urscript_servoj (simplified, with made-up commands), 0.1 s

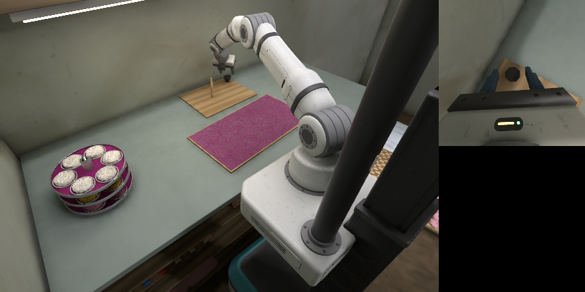R joints 14 65 54 -33 40 -117, 826 -276 868, 30 -44 -85, -83 -56 0, 58. Torso joints 500. Base. Camera -183 499 1469, 61 -42 -67, -60 -80 -4
servoj([0.2502, 1.1345, 0.9449, -0.5717, 0.7011, -2.0432])
rq_move(121)
set_torso([0.500])
set_base([0.000, 0.000, 0.0000])

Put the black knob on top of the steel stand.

servoj([0.2506, 1.1526, 0.9474, -0.5846, 0.6842, -2.0268])
rq_move(147)
